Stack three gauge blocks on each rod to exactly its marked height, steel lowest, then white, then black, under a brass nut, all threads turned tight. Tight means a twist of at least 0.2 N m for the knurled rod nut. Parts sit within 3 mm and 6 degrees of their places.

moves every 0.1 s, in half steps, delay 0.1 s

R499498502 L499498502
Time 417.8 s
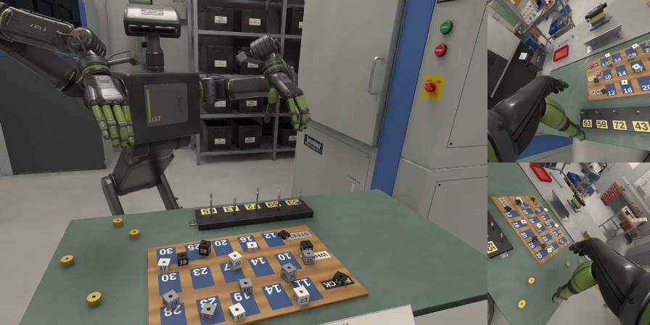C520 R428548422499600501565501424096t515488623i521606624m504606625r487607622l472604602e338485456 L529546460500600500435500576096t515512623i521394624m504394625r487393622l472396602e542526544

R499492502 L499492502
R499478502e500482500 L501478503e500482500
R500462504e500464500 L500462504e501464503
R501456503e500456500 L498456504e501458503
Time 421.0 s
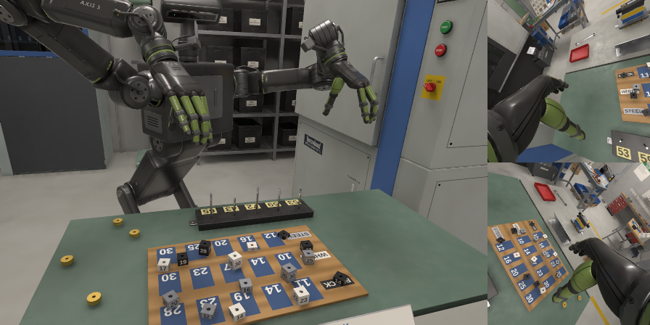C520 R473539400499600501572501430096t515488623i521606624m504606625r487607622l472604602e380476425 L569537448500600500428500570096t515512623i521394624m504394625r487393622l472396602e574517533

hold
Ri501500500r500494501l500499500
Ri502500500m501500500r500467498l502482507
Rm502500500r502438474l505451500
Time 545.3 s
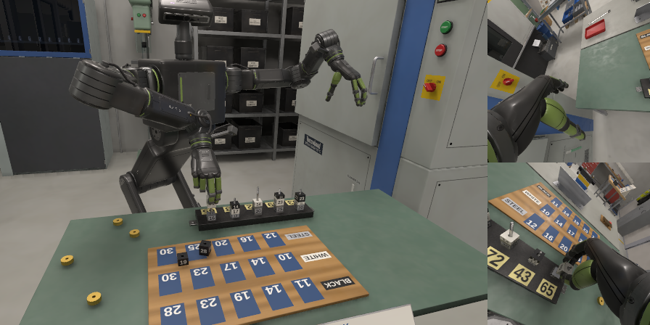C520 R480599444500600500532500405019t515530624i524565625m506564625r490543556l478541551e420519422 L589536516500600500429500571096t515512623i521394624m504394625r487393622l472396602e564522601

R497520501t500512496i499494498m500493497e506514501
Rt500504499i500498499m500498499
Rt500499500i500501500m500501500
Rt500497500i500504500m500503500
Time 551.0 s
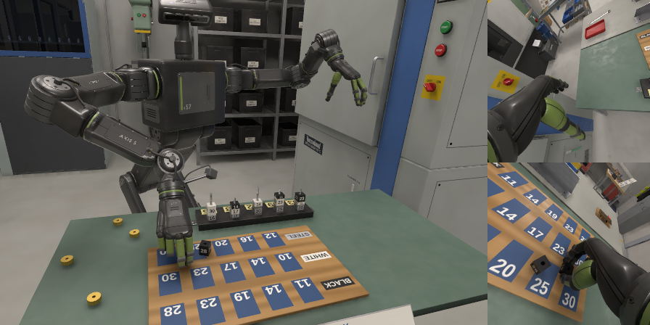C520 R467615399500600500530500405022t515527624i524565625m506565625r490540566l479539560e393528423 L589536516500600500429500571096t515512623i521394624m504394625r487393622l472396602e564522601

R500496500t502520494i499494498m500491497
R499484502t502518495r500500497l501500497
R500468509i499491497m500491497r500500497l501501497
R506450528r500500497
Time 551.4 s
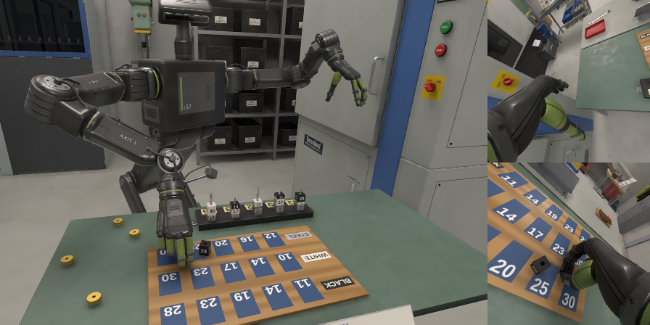C520 R467614399500600500530500405019t515530624i524565625m506564625r490540564l479539558e392528423 L589536516500600500429500571096t515512623i521394624m504394625r487393622l472396602e564522601

R511436550r500500497l500500498
R516436568500502500500i499492498r500500497l500500498
R520440577
R523446580500502500500r500501497l500501498
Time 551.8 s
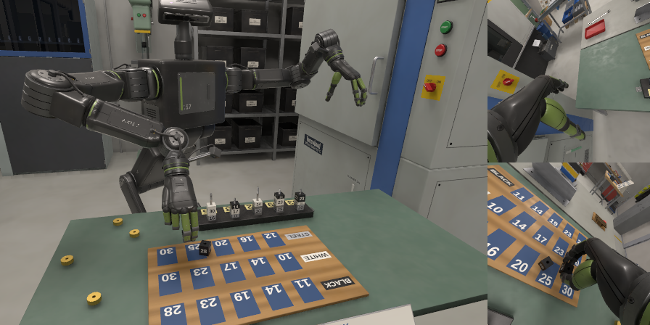C520 R470602409500600500530500404019t515530624i524564625m507564625r490540560l479539555e391524423 L589536516500600500429500571096t515512623i521394624m504394625r487393622l472396602e564522601

R524450583e544478492
R522456587502502501500e559474493
R522460587502504501500r499501499l500501498
R523468585
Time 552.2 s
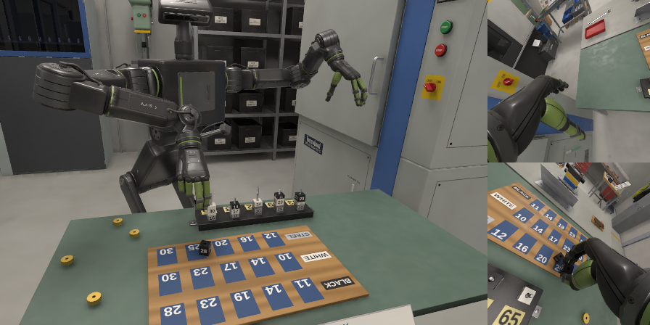C520 R475591427500600500528500404019t516530624i524564625m507564625r490541557l479540553e400520422 L589536516500600500429500571096t515512623i521394624m504394625r487393622l472396602e564522601

R521478579500502500500
R515492556r500501499l500501499
R508504533
R500506513
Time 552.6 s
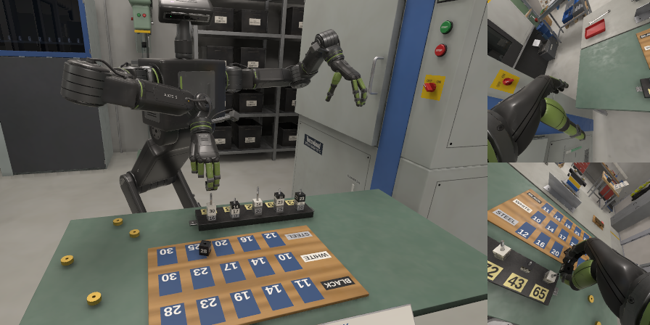C520 R480587443500600500526500403019t516530624i524564625m507564625r490542556l478542551e417519421 L589537516500600500429500571096t515512623i521394624m504394625r487393622l472396602e564522601

hold
hold
hold
hold
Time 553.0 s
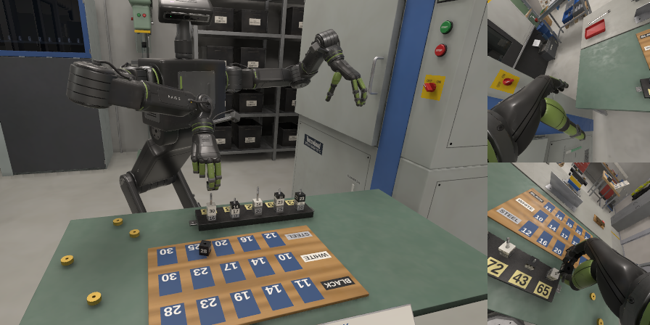C520 R480587444500600500526500404019t516530624i524564625m507564625r490542556l478542550e417519421 L589536516500600500429500571096t515512623i521394624m504394625r487393622l472396602e564522601

hold
hold
R498498499
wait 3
R497506501500498500500 Le502508492
R497514501500494500500
R496516500500494500500
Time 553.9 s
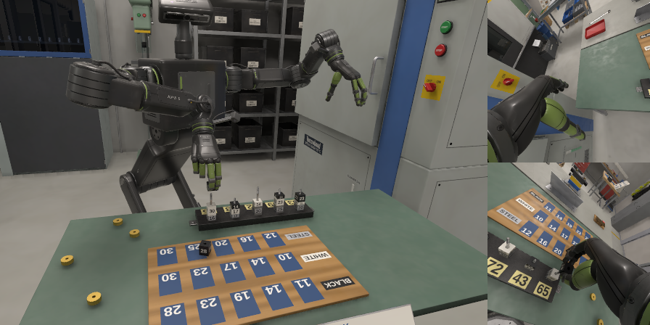C520 R480588444500600500527500404019t516530624i524564625m507564625r490542556l478542550e417520421 L589536516500600500429500571096t515512623i521394624m504394625r487393622l472396602e564523601

R498512499
R497516501
R497520501
R497530501
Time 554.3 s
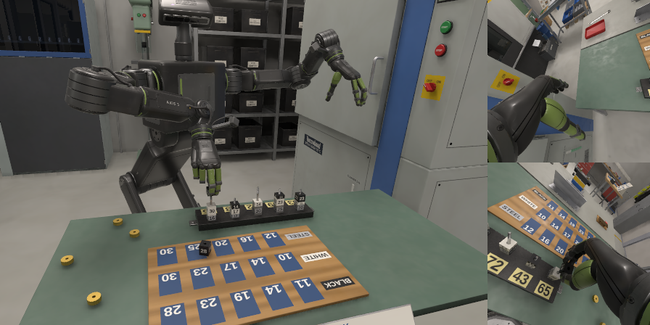C520 R480592444500600500529500404019t516530624i524564625m507564625r490542556l478542550e416523421 L589536516500600500429500571096t515512623i521394624m504394625r487393622l472396602e564523600

R497536501
R498528499
R500516500t501512496i499494498m499493497r500501500
R499506502t500504499i500498499m500498499
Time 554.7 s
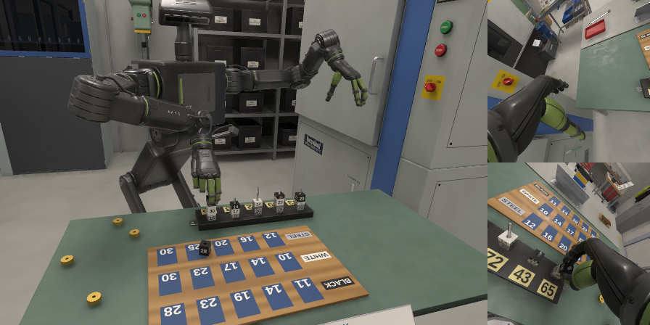C520 R480599444500600500529500404019t516530624i524564625m507564625r490542556l478542550e417527421 L589536516500600500429500571096t515512623i521394624m504394625r487393622l472396602e564523600

Rt500499500i500501500m500501500r500499500
Rt500497500i500504500m500504500r500499500
Rt500495500i500505500m500505500
Rt500494500i500506500m500506500r500499504l500498503
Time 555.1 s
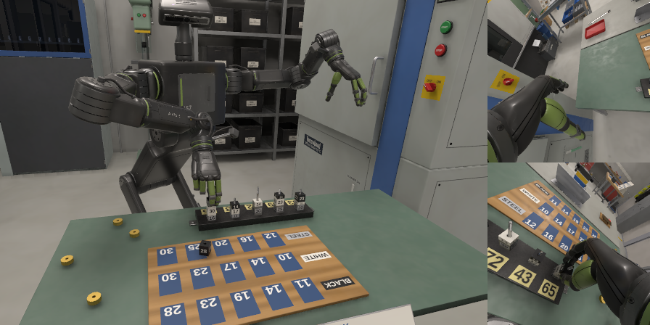C520 R480600444500600500529500404023t515528624i524566625m507566625r490542556l478542550e417527421 L589536516500600500429500571096t515512623i521394624m504394625r487393622l472396602e564523600

Rl500499503
Rt500498500r500499508l501498506
Rl501499503
Rl501498503
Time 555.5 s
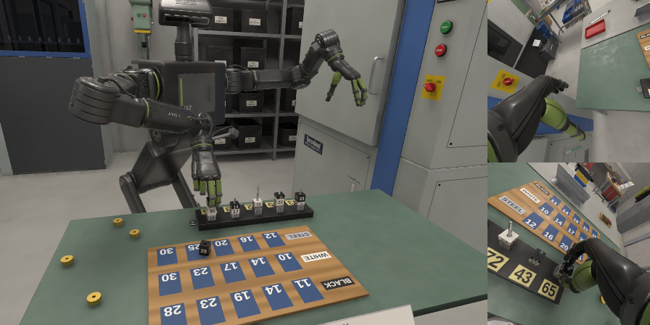C520 R480600444500600500529500404034t515522624i524571625m507571625r490541561l478540554e418527421 L589536516500600500429500571096t515512623i521394624m504394625r487393622l472396602e564523600

Rr500500502l501499503
Rr500500502
Rl500500502
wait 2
R497480501e500484500 Le500502500
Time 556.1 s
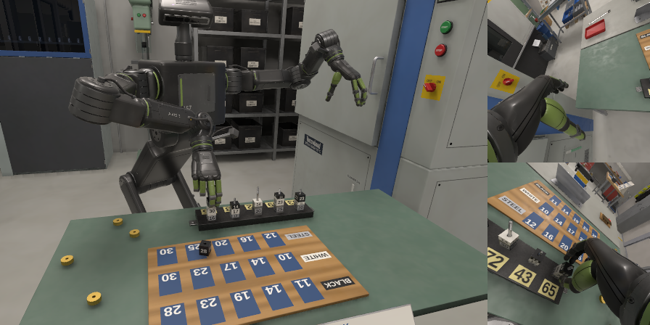C520 R480600444500600500529500404034t515522624i524572625m507571625r490540566l479539559e418527421 L589536516500600500429500571096t515512623i521394624m504394625r487393622l472396602e564523600

R495462497e491472500
R485452481
R470452461
R453468437l500500501
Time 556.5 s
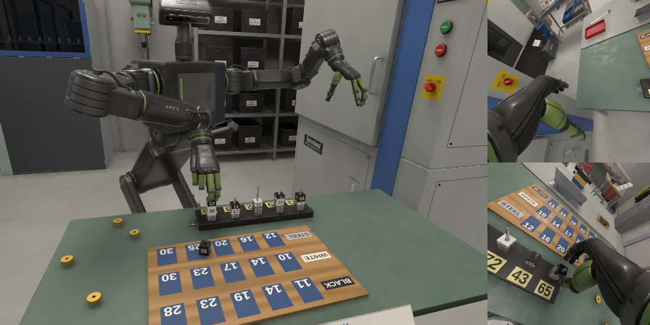C520 R478592442500600500529500404034t515522624i524572625m507571625r490540566l479539559e410521421 L589536516500600500429500571096t515512623i521394624m504394625r487393622l472396602e564523600

R442488418
R437504411500502500500e386504520
R437514411e400510527
R438518412e407514530
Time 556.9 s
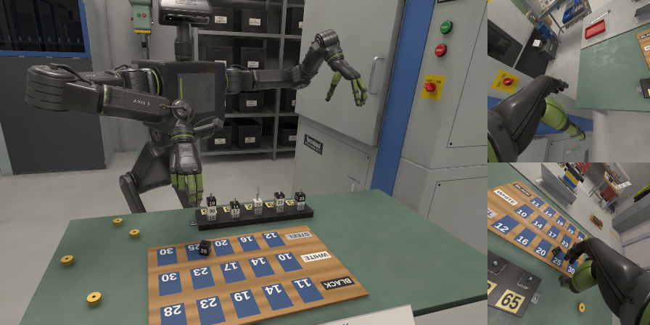C520 R468590426500600500529500404034t515522624i524572625m507571625r490540566l479539560e391522423 L589536516500600500429500571096t515512623i521394624m504394625r487393622l472396602e564523600

R440522413
R440524413
R439528415500502500500
R438528416
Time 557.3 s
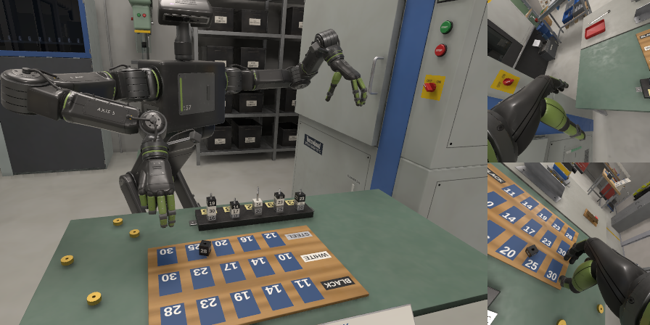C520 R455595407500600500529500404034t515522624i524572625m507571625r490540566l479539560e373525430 L589536516500600500429500571096t515512623i521394624m504394625r487393622l472396602e564523600

R440528417
R441530416498502499500
R441530416
R444530419
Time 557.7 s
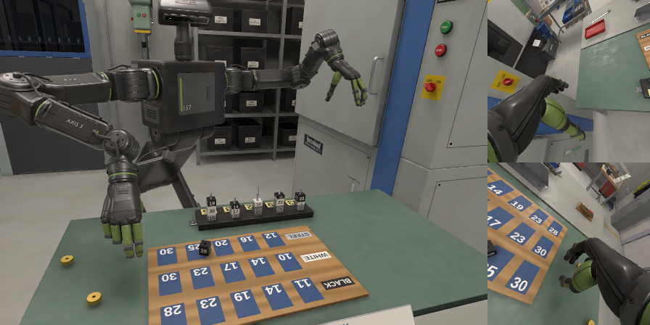C520 R442602388500600501528500404034t515522624i524572625m507571625r490540566l479539560e366528435 L589536516500600500429500571096t515512623i521394624m504394625r487393622l472396602e564523600

R447528425500502500500
R459522442
R474514463
R488504483
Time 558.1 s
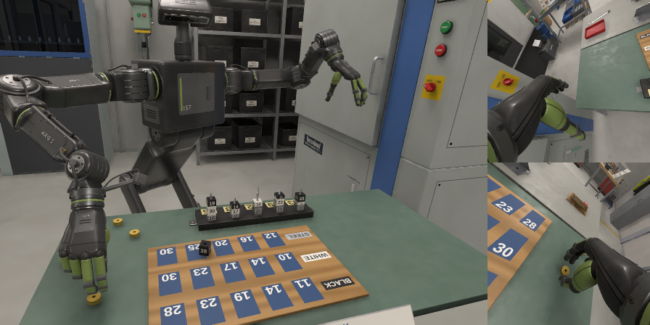C520 R430609372500600501527501404034t515522624i524572625m507571625r490540566l479539560e366529435 L589536516500600500429500571096t515512623i521394624m504394625r487393622l472396602e564523600

hold
hold
hold
hold
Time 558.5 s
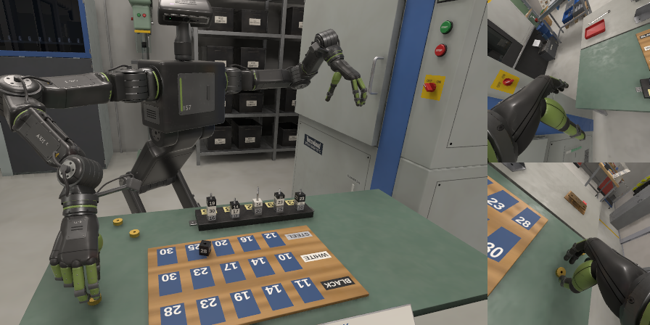C520 R429610370500600500527500404034t515522624i524572625m507571625r490540566l479539560e366529434 L589536516500600500429500571096t515512623i521394624m504394625r487393622l472396602e564523600

hold
R500496504
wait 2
R501498503
hold
R499502502
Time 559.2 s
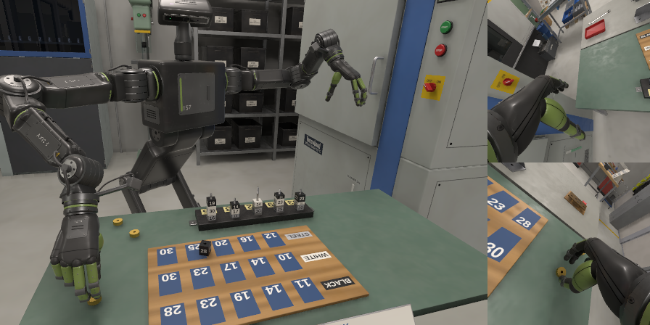C520 R429610370500600500527500404034t515522624i524572625m507571625r490540566l479539560e366529434 L589536516500600500429500571096t515512623i521394624m504394625r487393622l472396602e564523600

R496510503
R496520503e508498493
R497524501e511500492
R500522500t500510500i500490500m500490500e511500492
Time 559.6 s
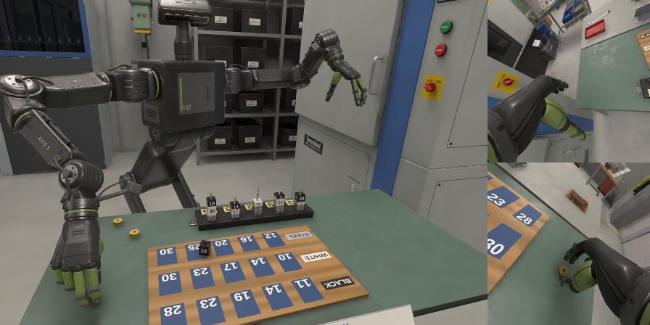C520 R429613370500600500527500404034t515522624i524572625m507571625r490540566l479539560e367529434 L589536516500600500429500571096t515512623i521394624m504394625r487393622l472396602e564523600

R499520502t500503500i500499500m500499500r500500499l500501499
R499510502t500502500i500497500m500497500r499500500l500501500
R498506504t500499500i500499500m500499500r499500500
Rt500507499i499494499m500494499r500500499l501500499
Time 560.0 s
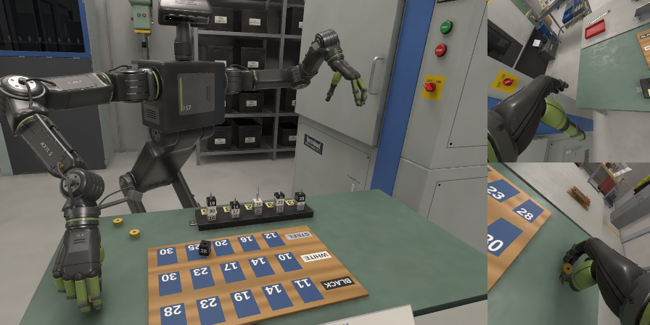C520 R429617370500600501527501404026t515526624i524568625m507568625r490540566l478539559e369529433 L589536516500600500429500571096t515512623i521394624m504394625r487393622l472396602e564523600

Rt501514496i499491498m499492497r500500497l501500497
Rt501518495i499491498m499492497
Rt501515496m499492497r500500497l501500497
Rm500491497r500500497l501500498
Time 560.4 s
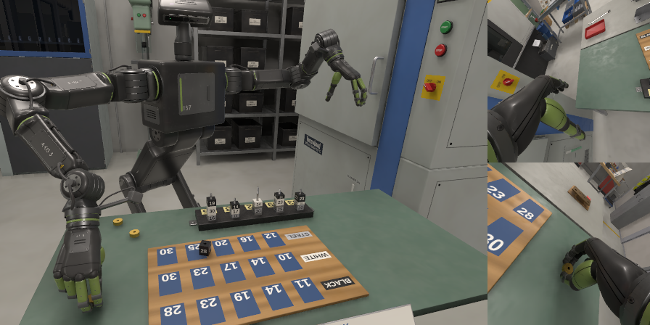C520 R429617370500600501527500404017t516531623i523562625m506565625r490540563l479539557e369529432 L589536516500600500429500571096t515512623i521394624m504394625r487393622l472396602e564523600

R499488502t501514496i499494498m500490497l501500498
R500476504t500515495i499493498m500489496r500500497l500500498
R508466515498494499500l500500498
R523458536500484500500
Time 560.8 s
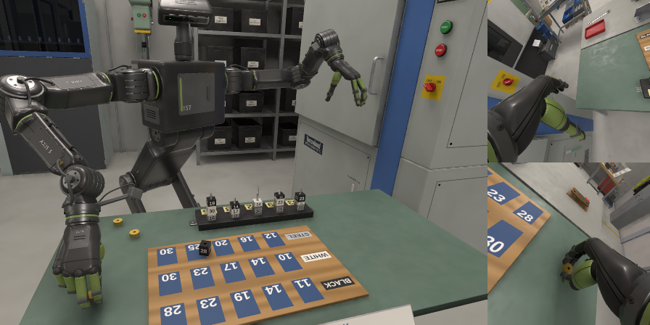C520 R429614371500600500527500404017t516531624i524561624m506565625r490540560l479540554e368529433 L589536516500600500429500571096t515512623i521394624m504394625r487393622l472396602e564523600

R534454552499474502500i499494498r500501497l500501498
R541456562499468502500
R542464565500466500500
R543466566500466500500
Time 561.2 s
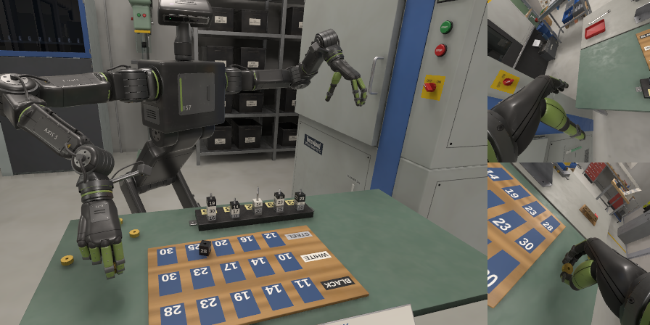C520 R437606382500600500546500411017t515531624i524561624m506565625r490541557l478540552e363528436 L589536516500600500429500571096t515512623i521394624m504394625r487393622l472396602e564523600

R543470568500466500500r500501499l500501499
R544470569500464500500
R545472567500464500500
R545472567502466501500r500501499
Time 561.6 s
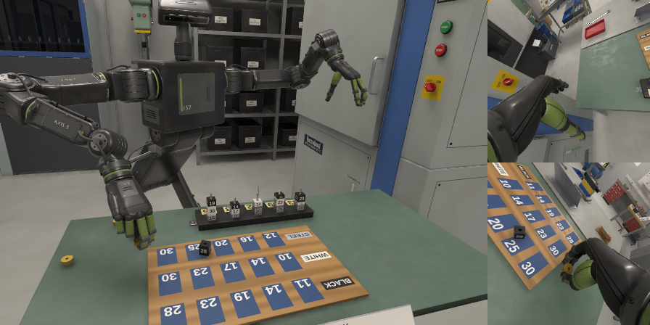C520 R447599396500600499568500426017t515531624i524561624m506565625r490542557l478541551e361528438 L589536516500600500429500571096t515512623i521394624m504394625r487393622l472396602e564523600

R546474569502466501500
R546474569501466498500
R546476569501464498500
R544478569500464500500e523486485 Le498500499
